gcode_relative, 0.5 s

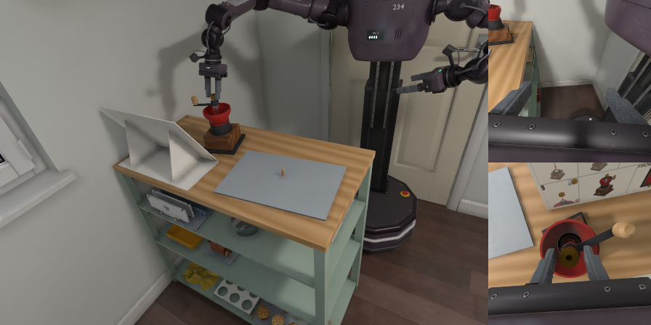R 520 -573 1114, 27 -7 -96, -23 -97 0, 41. L 289 103 1088, -31 -88 -36, -95 33 0, 110. Base. Camera 1443 98 1574, -69 -44 -58, -44 89 -15

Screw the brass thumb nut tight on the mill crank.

T1 G91 G1 X-1.2 Y0.3 Z-1.8 A3.3 B12.8 C0.3 S37.9
